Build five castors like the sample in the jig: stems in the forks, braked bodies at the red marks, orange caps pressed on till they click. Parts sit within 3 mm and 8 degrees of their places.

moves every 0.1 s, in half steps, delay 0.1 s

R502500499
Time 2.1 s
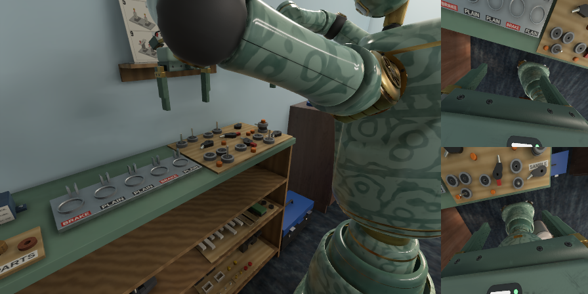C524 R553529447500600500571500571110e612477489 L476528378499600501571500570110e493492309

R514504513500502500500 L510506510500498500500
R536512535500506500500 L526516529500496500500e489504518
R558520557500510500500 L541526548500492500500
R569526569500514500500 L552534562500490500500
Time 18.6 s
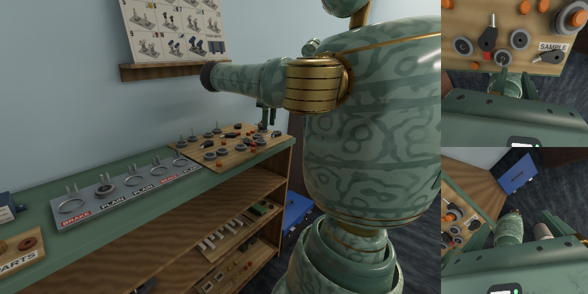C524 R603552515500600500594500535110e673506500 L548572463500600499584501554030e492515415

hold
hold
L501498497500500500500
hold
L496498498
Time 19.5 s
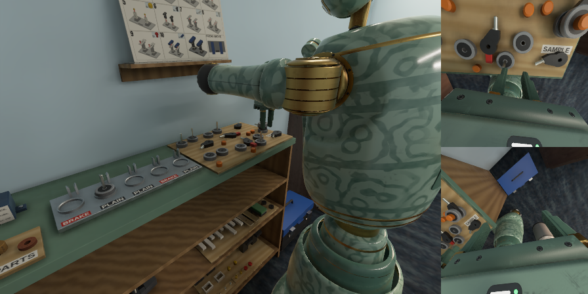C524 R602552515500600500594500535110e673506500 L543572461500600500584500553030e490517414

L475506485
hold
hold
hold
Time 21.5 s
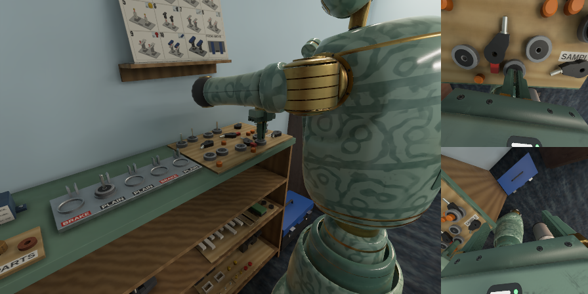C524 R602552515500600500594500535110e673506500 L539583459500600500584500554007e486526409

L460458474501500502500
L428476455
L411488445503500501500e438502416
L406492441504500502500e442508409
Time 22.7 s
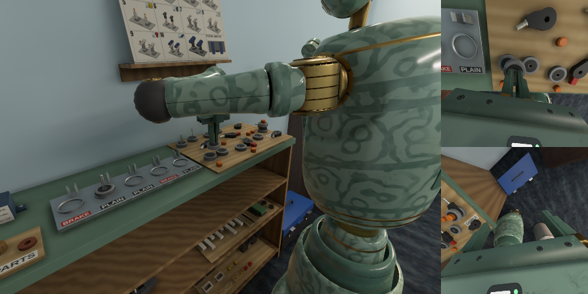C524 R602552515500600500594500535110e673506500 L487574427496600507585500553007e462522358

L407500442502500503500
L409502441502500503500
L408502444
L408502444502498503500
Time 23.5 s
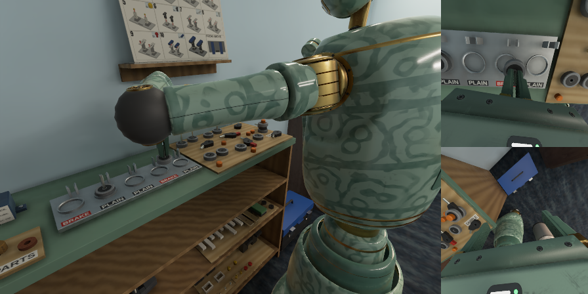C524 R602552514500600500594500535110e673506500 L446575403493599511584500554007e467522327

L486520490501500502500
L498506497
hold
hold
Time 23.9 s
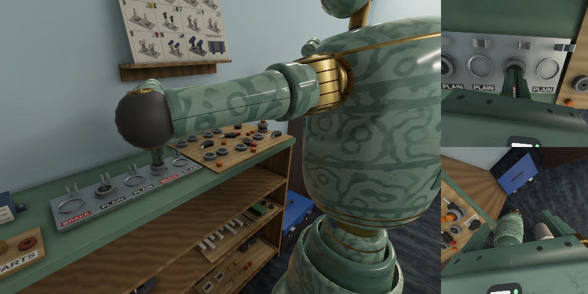C524 R602552514500600500594500535110e673506500 L443579401492599511585500553007e468523325

L503508501503500501500
L504514499
L504512495
L504508495499500498500
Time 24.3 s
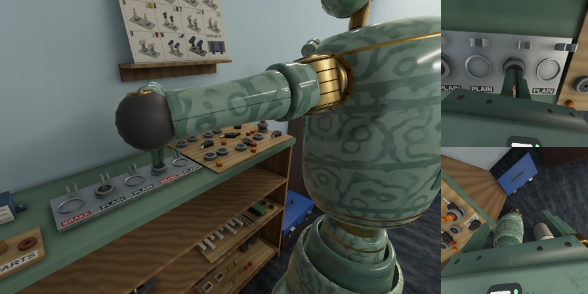C524 R602552514500600500594500535110e673506500 L444581401492599513585500553007e468523324

L502506499489500491500
L501506502478500486523
L499506503483500490500
L498502501493500497500
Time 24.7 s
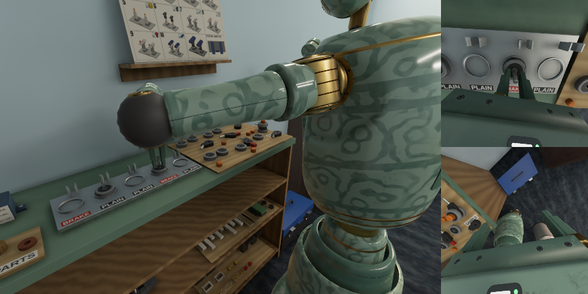C524 R602552515500600500594500535110e673506500 L444583402499600503585499553030e467524329

hold
hold
hold
hold
hold
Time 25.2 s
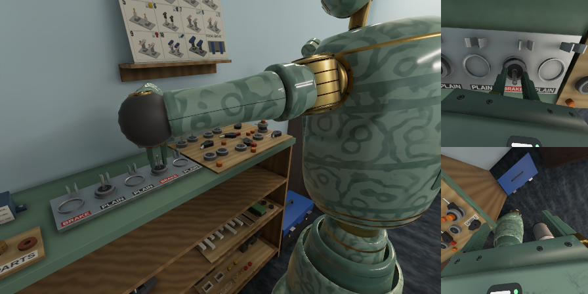C524 R602552515500600500594500535110e673506500 L444583401500600501585500553030e466525331

hold
hold
L501498497
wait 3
L500472500
L504444502500500500522
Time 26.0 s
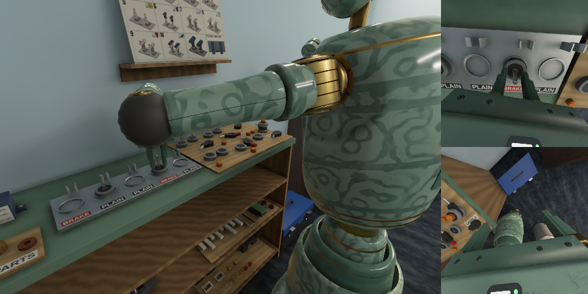C524 R602552515500600500594500535110e673506500 L444583401500600501585500553030e466524331

L518438512500502500500
L534448525500504500500
L558468543500508500500
L576488554499510498500
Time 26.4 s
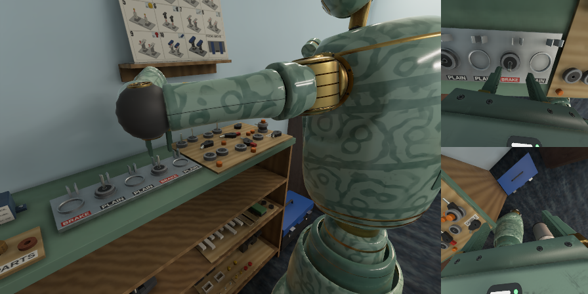C524 R602552514500600500594500535110e673506500 L448571404499600502585500552052e465521332

L584496559499510498500
L585498560500512500500
L585498560500512500500
L585498560500510500500
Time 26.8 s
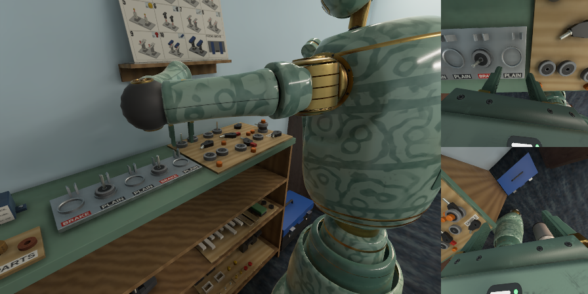C524 R602552515500600500594500535110e673506500 L465569416499600501589500545052e463521343

L585502560501510497500
L585506560501512497500
L584510559500512500500
L584514559500512500500
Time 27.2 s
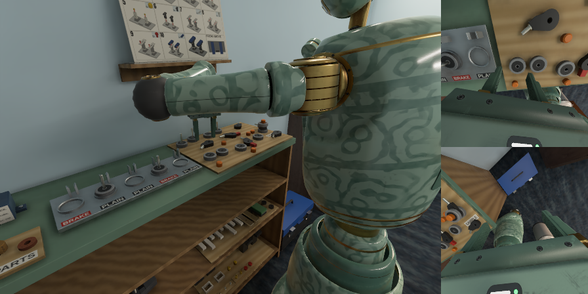C524 R602552515500600500594500535110e673506500 L484570430500600500593500537052e462521360

L584518559502510499500
L583520557502510499500
L583522557500512500500
L581522558500512500500
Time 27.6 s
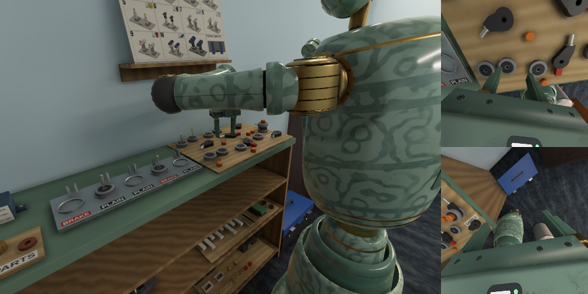C524 R602552515500600500594500535110e673506500 L503574442500600500595500530052e467522379

L581522558502510499500e545522580
L579522555502510499500e547526572
L559526540502508499500
L533530523502504499500
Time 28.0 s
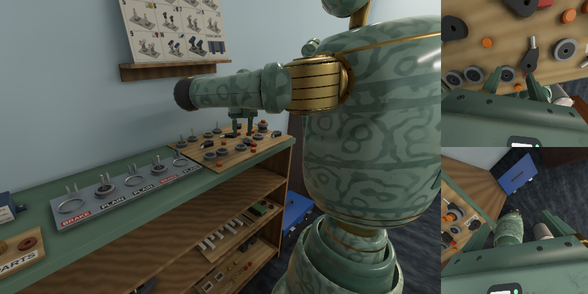C524 R602552515500600500594500535110e673506500 L521579455500600499598500522052e476526398

L513520508502502499500
hold
L500500500
hold
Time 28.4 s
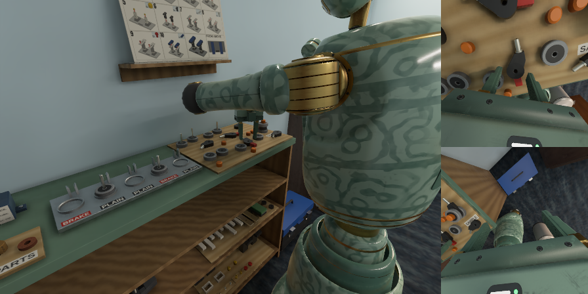C524 R602552515500600500594500535110e673506500 L525583458500600500598500520052e479529401

L500502500
L500514500
L503528501
L503528501
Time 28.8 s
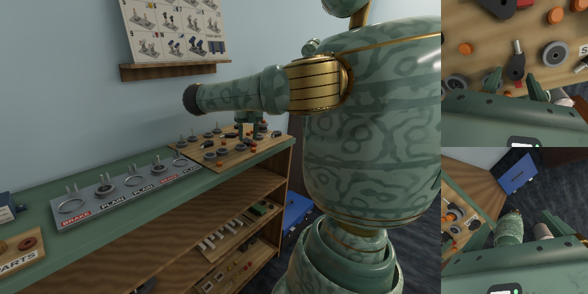C524 R602552515500600500594500535110e673506500 L525586458500600500598500520052e480530401

L500518500500498500500
L500510500
hold
hold
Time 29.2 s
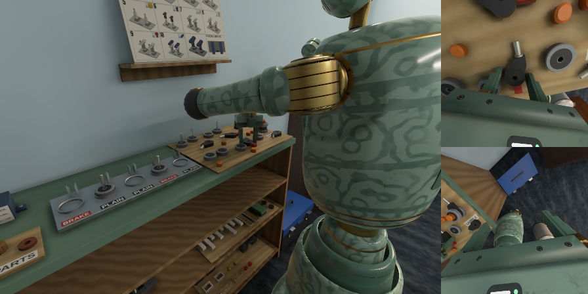C524 R602552515500600500594500535110e673506500 L525589459500600500598500521052e480533401

L502498499501500502460
L502498499501500502460
L500498500500500500461
hold
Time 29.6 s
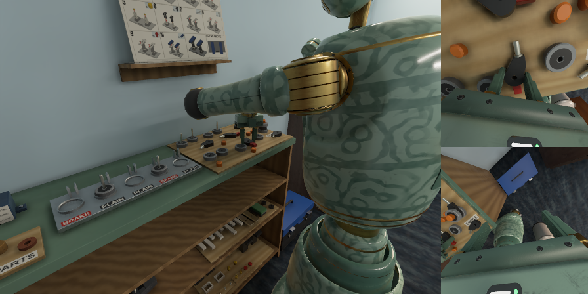C524 R602552515500600500594500535110e673506500 L525589459500600500598500521039e481533401

L499494498
L498472497
L491450494
L465450473
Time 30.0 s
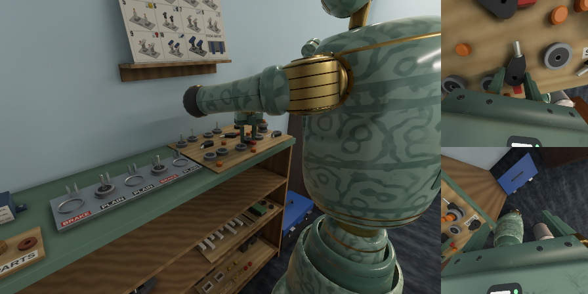C524 R602552515500600500594500535110e673506500 L525585458500600500598500520039e480531401

L436458452e455476438
L418466440499498498500e451484422
L414470438497496499500e454482415
L414470438498496501500e460482413
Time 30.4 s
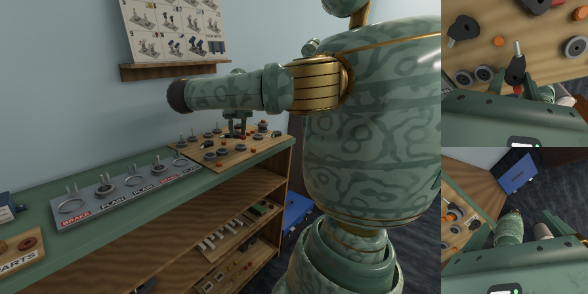C524 R602552514500600500594500535110e673506500 L510577448500600500598499522039e471525390

L414470438
L414474435498498501500
L413476436498496501500
L410480436
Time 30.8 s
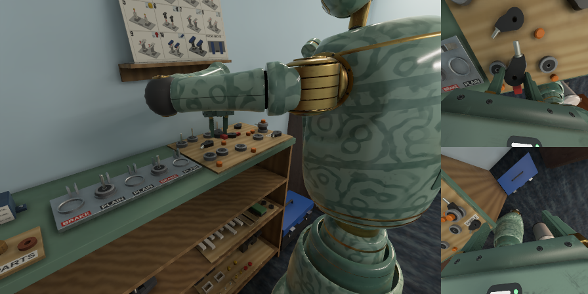C524 R602552515500600500594500535110e673506500 L492571435500600500597500524039e464522370

L411486435497498499500
L411494435
L413498436500496500500
L413500436
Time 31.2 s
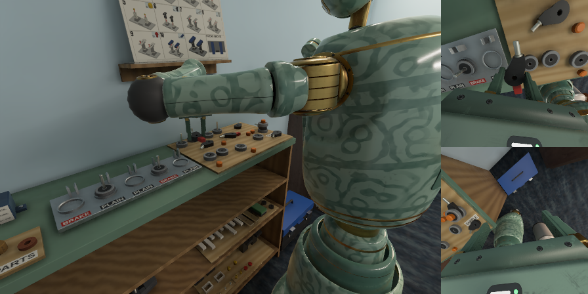C524 R602552515500600500594500535110e673506500 L472568421501600500597500525039e462520352

L411500435
L411502435498498501500
L417502438498496501500
L433508452
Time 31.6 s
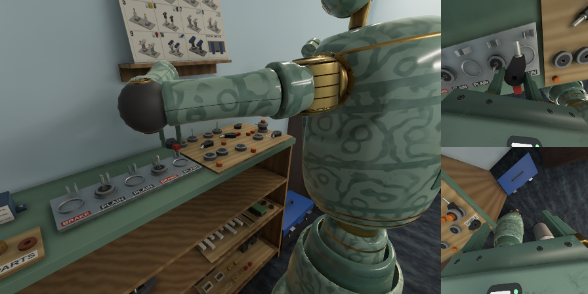C524 R602552514500600500594500535110e673506500 L452569408501600500596499527039e464520337

L455516466
L476512483
hold
hold
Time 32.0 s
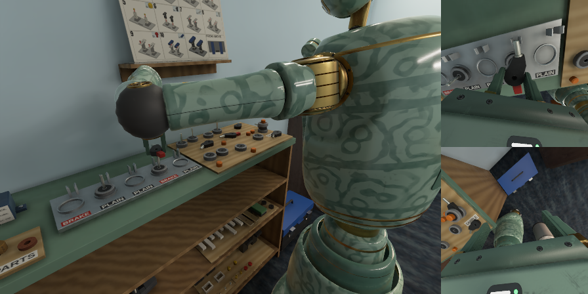C524 R602552514500600500594500535110e673506500 L443571401500600500596500528039e465521332

hold
L502498499
hold
L500502500501498502500
L501506502503498501500
L503512501
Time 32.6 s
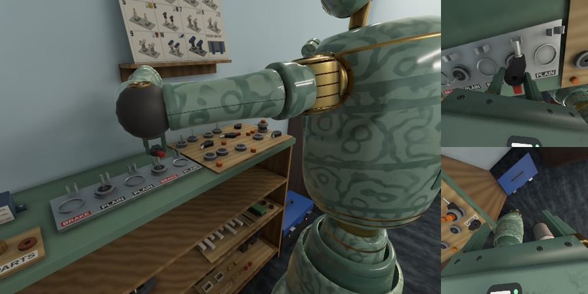C524 R602552515500600500594500535110e673506500 L443571401500600500596500528039e465521332

L502518499
L501528497
L502536499
L502538499
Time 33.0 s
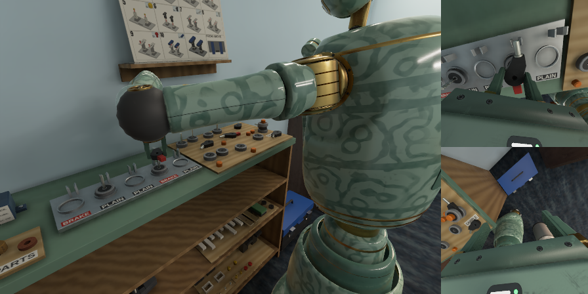C524 R602552515500600500594500535110e673506500 L444576402500600501596500529039e466523331

L500532500
L500522500
L502514499501500502513
hold
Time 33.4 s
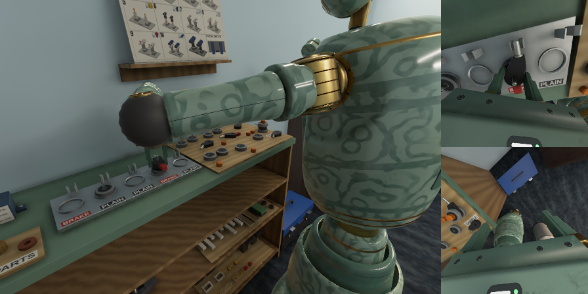C524 R602552515500600500594500535110e673506500 L444583402500600501596500529039e466525332

hold
L500500500
hold
hold
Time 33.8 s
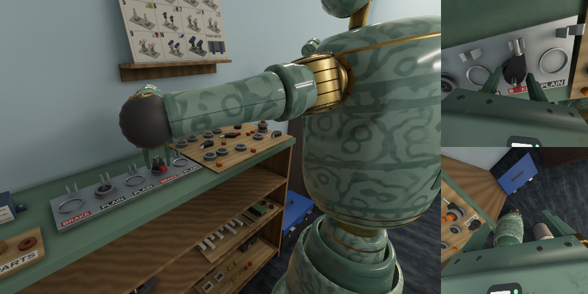C524 R602552515500600500594500535110e673506500 L444584402499600501596500529052e466525331

hold
L500472500
L501446502500498500500
L506434508500492500500
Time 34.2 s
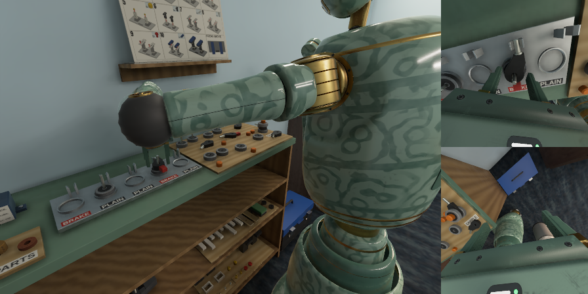C524 R602552515500600500594500535110e673506500 L444580402499600501596500529052e466525331

L515436521500484500500
L533460548500464500500
L549486571498444501500
L557496582500436500500
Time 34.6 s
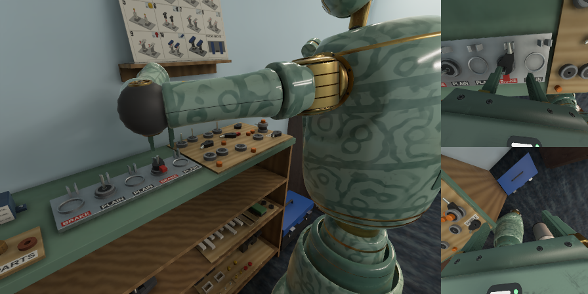C524 R602552514500600500594500535110e673506500 L449570409499600501588500548052e464521336

L557498582500434500500
L555502581500434500500
L557508582500434500500
L558514581502434499500
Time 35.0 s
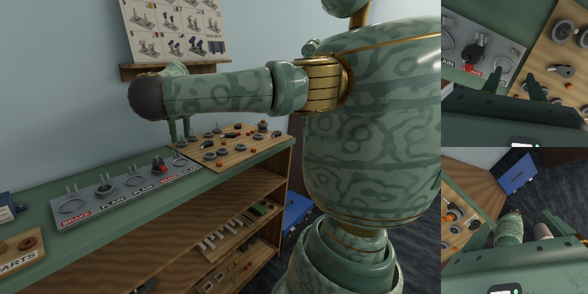C524 R602552514500600500594500535110e673506500 L461570427499600500554501584052e462519352

L557516580503434501500
L554520579501434502500
L554526579500434500500
L556528578502436499500
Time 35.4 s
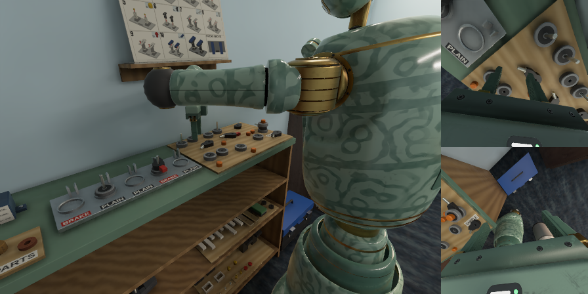C524 R602552514500600500594500535110e673506500 L474574445499600499507501600052e464517371

L553530573503438501500
L536532553503454501500
L520532530503474501500
L508522512
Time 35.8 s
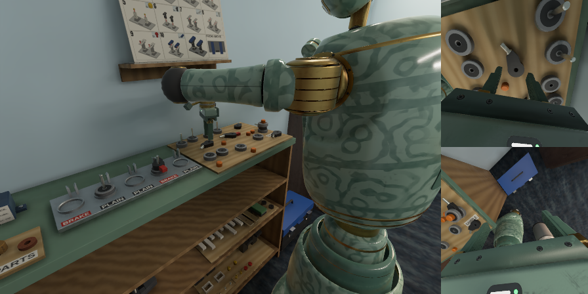C524 R603552515500600500594500535110e673506500 L483581459500600499468501595052e470518387

L504506502502498499500
hold
L499498498
hold
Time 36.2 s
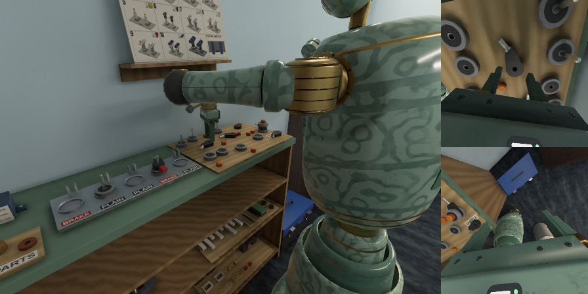C524 R602552515500600500594500535110e673506500 L484583460500600500466500594052e470520389

hold
L502516499
L503530498
L503528498
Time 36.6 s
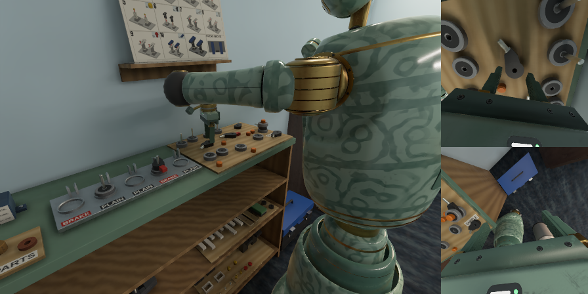C524 R603552515500600500594500535110e673506500 L484585460500600500466500594052e470520389

L501520497500500500460
L499510498500500500460
L500502500500500500460
L500500500500500500490
